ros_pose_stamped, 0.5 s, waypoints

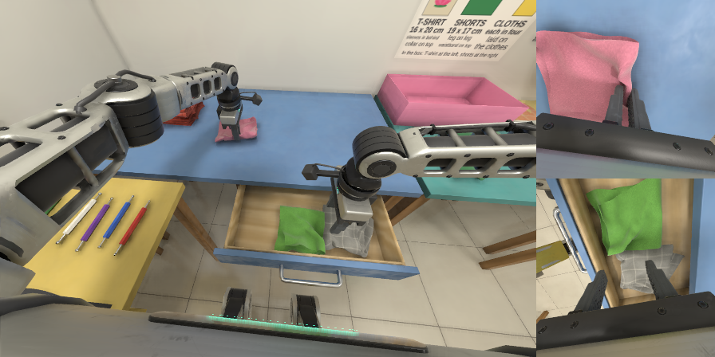R 321 -134 833, 0 2 -100, 100 0 0, 58. L 632 165 808, 7 -2 -100, -100 0 -7, 10. Base. Head 5 52. Camera 115 6 1227, 61 5 -79, 9 -100 0
right_pose: {position: {x: 0.3207, y: -0.1341, z: 0.8328}, orientation: {x: -0.709, y: -0.705, z: -0.006, w: 0.007}}
right_gripper: {position: 0.0580}
left_pose: {position: {x: 0.6319, y: 0.1651, z: 0.8080}, orientation: {x: -0.705, y: 0.708, z: -0.031, w: 0.019}}
left_gripper: {position: 0.0095}
base: {forward: 0.0000, left: 0.0000, turn_left: 0.000}
head: {pan: 0.086, tilt: 0.908}

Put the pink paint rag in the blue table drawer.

right_pose: {position: {x: 0.3208, y: -0.1339, z: 0.8327}, orientation: {x: -0.709, y: -0.705, z: -0.005, w: 0.007}}
left_pose: {position: {x: 0.5203, y: 0.0316, z: 0.8117}, orientation: {x: -0.673, y: 0.739, z: -0.030, w: 0.014}}
left_gripper: {position: 0.0055}
base: {forward: -0.0001, left: 0.0001, turn_left: 0.000}
